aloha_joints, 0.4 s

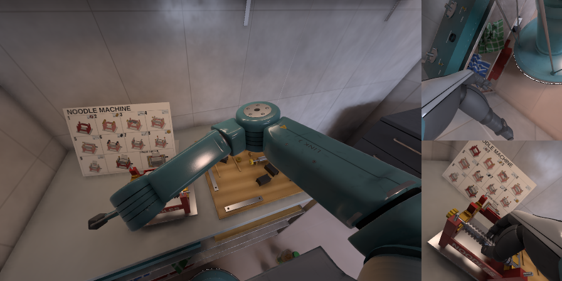R joints 91 -2 -100 110 46 -97 120, 393 81 926, 1 8 -100, 100 -9 1, 19, tips 16 29 124, 22 63 125, 4 63 124. L joints -55 20 0 110 0 -35 1, 25 337 610, -38 27 -89, -88 21 43, 96, tips 15 12 123, 21 -106 124, 4 -106 125. Torso joints 300. Base. Head -17 43. Camera 150 -25 1360, 69 -22 -69, -30 -95 0
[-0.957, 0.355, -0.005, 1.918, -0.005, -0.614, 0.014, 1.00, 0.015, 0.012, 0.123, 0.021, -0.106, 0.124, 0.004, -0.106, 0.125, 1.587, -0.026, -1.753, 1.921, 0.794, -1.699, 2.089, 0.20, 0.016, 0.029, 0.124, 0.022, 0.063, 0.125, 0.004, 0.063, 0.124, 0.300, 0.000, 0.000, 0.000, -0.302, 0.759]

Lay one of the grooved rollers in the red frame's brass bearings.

[-0.961, 0.355, -0.004, 1.923, -0.005, -0.615, 0.015, 1.00, 0.015, 0.012, 0.123, 0.021, -0.106, 0.124, 0.004, -0.106, 0.125, 1.543, -0.053, -1.719, 1.881, 0.781, -1.761, 2.024, 0.05, 0.019, 0.056, 0.114, 0.021, 0.047, 0.120, 0.005, 0.054, 0.120, 0.299, 0.000, 0.000, 0.000, -0.302, 0.759]
